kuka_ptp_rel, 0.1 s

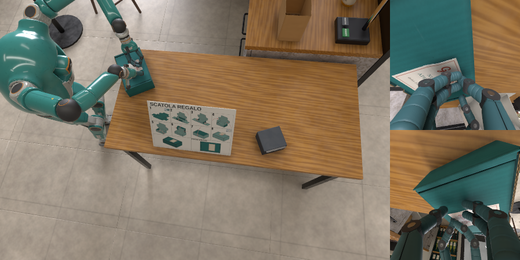R joints 120 60 -106 105 -74 37 66, 526 -52 105, 20 44 -87, -98 12 -16, 25, tips 0 -22 146, 12 20 145, -12 21 146. L joints 113 54 -95 99 -76 47 61, 529 19 99, 14 -42 -90, 99 -2 17, 0, tips 0 13 147, 12 4 142, -12 5 143. Torso joints 437. Base. Camera 885 -874 1364, -5 34 -94, 99 -9 -8

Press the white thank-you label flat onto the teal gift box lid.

R: PTP_REL {A1 0.41, A2 0.23, A3 -0.04, A4 0.37, A5 -0.18, A6 0.05, A7 0.34}
R: GRIP(28.1)
L: PTP_REL {A1 0.44, A2 0.68, A3 -0.23, A4 1.74, A5 -0.88, A6 -0.35, A7 1.45}
SET_torso({t1 -1.0})
